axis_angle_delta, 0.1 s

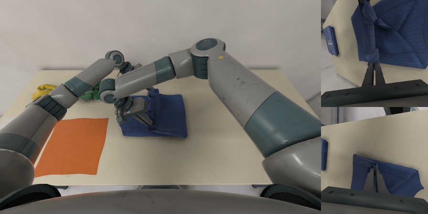R 438 60 908, 0 -45 -89, 0 89 -45, 8. L 657 56 907, -1 -60 -80, 0 80 -60, 6. Base. Head 0 55. Camera 129 2 1489, 57 0 -82, 0 -100 0

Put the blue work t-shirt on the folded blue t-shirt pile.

right position: 0.0 2.6 -2.8; rotation: -0.98 0.02 0.19 2.6; gripper: 0.6
left position: 0.0 2.6 -2.9; rotation: -0.99 -0.11 0.00 4.1; gripper: 0.6
base: 0.0 0.0 0.0
